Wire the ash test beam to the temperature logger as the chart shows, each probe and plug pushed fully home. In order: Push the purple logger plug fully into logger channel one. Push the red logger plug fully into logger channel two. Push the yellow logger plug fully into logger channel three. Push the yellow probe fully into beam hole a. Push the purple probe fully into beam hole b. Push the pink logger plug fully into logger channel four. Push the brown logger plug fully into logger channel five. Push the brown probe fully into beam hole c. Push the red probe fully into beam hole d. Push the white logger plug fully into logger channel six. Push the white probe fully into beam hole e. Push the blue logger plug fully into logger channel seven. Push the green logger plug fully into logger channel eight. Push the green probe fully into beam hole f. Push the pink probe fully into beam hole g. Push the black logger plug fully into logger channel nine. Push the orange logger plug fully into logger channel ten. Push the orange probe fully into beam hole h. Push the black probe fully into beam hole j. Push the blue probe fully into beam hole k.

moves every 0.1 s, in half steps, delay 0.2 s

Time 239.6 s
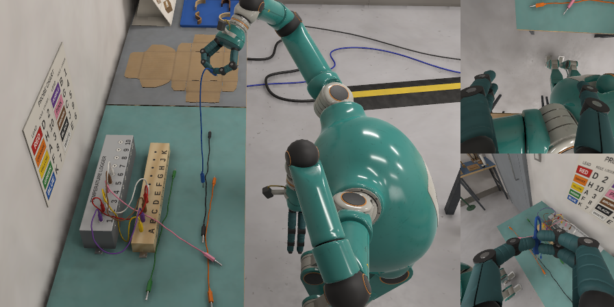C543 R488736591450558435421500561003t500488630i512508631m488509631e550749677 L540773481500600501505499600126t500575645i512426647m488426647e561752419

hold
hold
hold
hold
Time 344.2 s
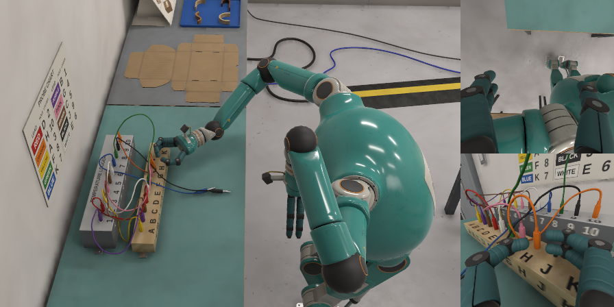C543 R441837612419507442442495581022t500480629i512519630m488519630e540798688 L540773492500600501506499600126t500575645i512426647m488426647e561752430

R547440528543478474500
R543444517548480471500e532402514 Le500500500
R543450500547480466500e514418501
R544460482542484461500
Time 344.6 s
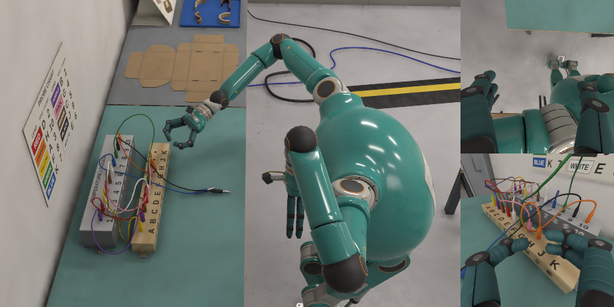C543 R452826618432540439429485569022t500480629i512519630m488519630e549776694 L540773492500600501506499600126t500575645i512426647m488426647e561752430

R545470466537490458500
R544480455530502454500
R547492450522516450500
R550502448518530451500
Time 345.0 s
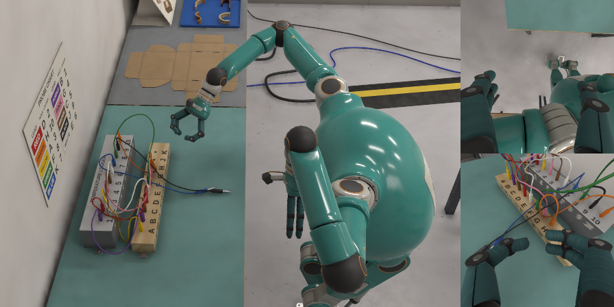C543 R462819612453573450421491561022t500480629i512519630m488519630e545766690 L540773492500600501506499600126t500575645i512426647m488426647e561752430

R550510448517540455500
R550514446516548461500
R550518446513554464500e440476440
R547524450512556468500
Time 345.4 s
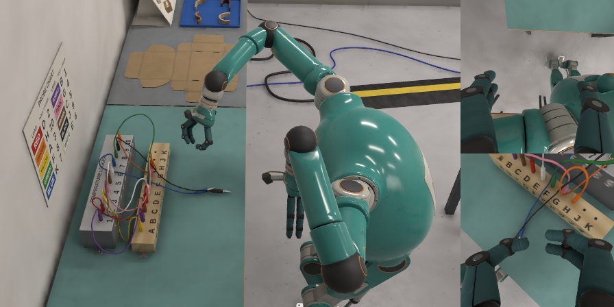C543 R473821601470591471441507581022t500480629i512519630m488519630e532761680 L540773492500600501506499600126t500575645i512426647m488426647e561752430

R544528455513558472500
R536538463513560472500
R526544469510558474500
R521552474510554474500
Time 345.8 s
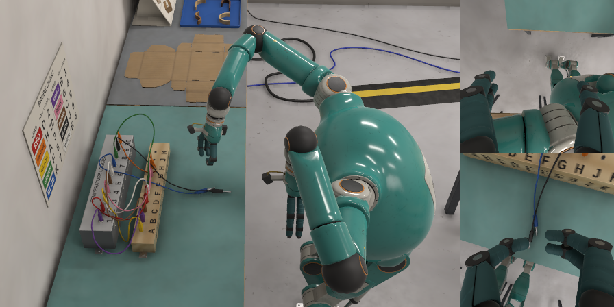C543 R483828591482598489482507598022t500480629i512519630m488519630e520759666 L540773492500600501506499600126t500575645i512426647m488426647e561752430

R517552480510546478500e467516449
R516546483506534483500e478512464
R513534487503522488500e485514476
R508520494501510494500
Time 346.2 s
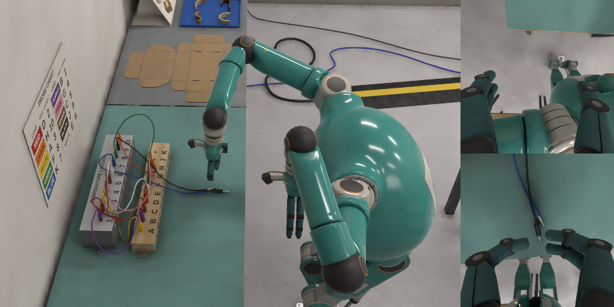C543 R487838587497600499517501599022t500480629i512519630m488519630e513762656 L540773492500600501506499600126t500575645i512426647m488426647e561752430

hold
hold
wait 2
R500518502501500506500
R499538504502498511500
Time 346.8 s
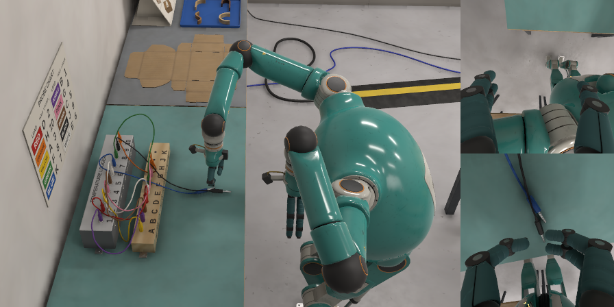C543 R488841586500600500522500598022t500480629i512519630m488519630e512764654 L540773492500600501506499600126t500575645i512426647m488426647e561752430

R501552504503496513500
R499558506503496515500
R499556506502498511500
R498546501
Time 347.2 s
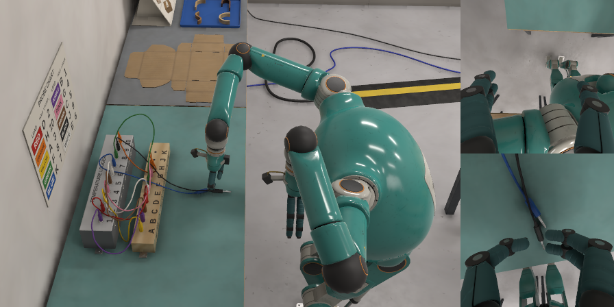C543 R488849587492600502520500598022t500480629i512519630m488519630e511768654 L540773492500600501506499600126t500575645i512426647m488426647e561752430

R496530501501500502500
R496518501
R500508500
hold
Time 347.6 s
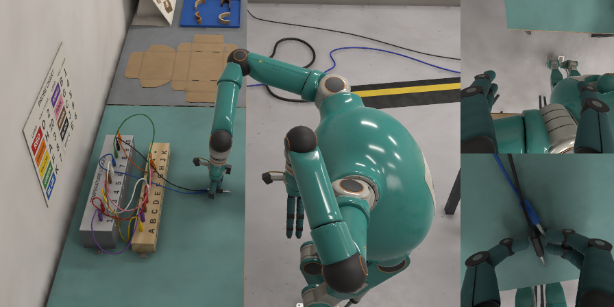C543 R487858587488599503520500598022t500480629i512519630m488519630e510772653 L540773492500600501506499600126t500575645i512426647m488426647e561752430

hold
hold
hold
Rt500506500i500495500m500496500
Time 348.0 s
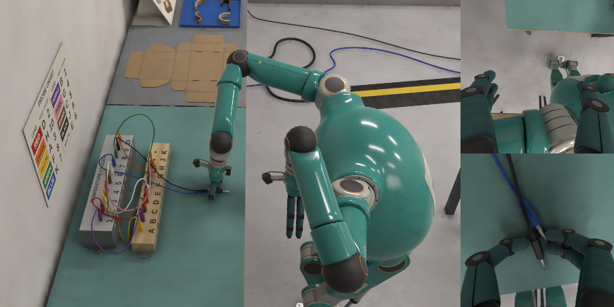C543 R487859587488599503520500598022t500480629i512519630m488519630e510773653 L540773492500600501506499600126t500575645i512426647m488426647e561752430

hold
Rm500496500
Rt500503500i500495500m500496500
Rt500498500i500499500m500496500
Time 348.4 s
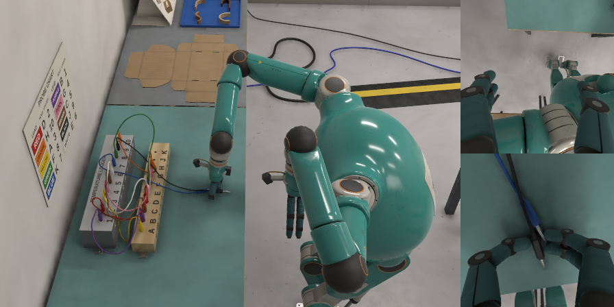C543 R487859587488599503520500598014t500484629i512516630m488516630e510773653 L540773492500600501506499600126t500575645i512426647m488426647e561752430

Rt500501498i500497498m500498499
Rt500510494i500492495m500493496
Rt500517488i500486491m500488492
Rt500517489i500486492m500486492
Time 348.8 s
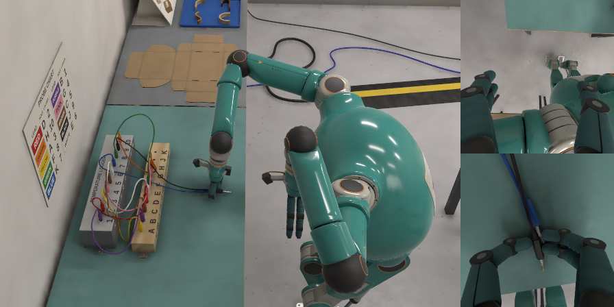C543 R487859587488599503520500598012t500484629i512513630m488514630e510773653 L540773492500600501506499600126t500575645i512426647m488426647e561752430

Rt500516490i500486493m500485492
hold
Ri500486493m500485492
Rt500517489i500485492m500484492
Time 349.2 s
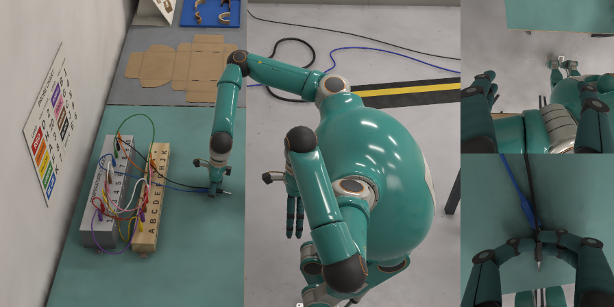C543 R487859587488599503520500598004t500489627i512510628m488512629e510773653 L540773492500600501506499600126t500575645i512426647m488426647e561752430

hold
hold
R502502500t500518488i500484491m500483491
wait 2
R500494500500498500500
